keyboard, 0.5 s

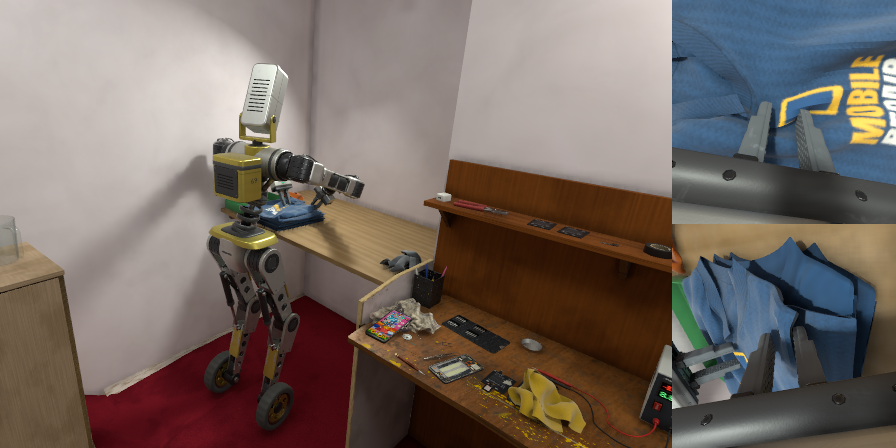R -77 587 2031, -51 77 39, 60 64 -48, 20. L -233 595 2075, 36 87 -35, -70 0 -72, 25. Base. Camera 1492, 2 32 95, 100 -6 0

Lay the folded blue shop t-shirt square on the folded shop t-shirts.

R> d12 r21 s10
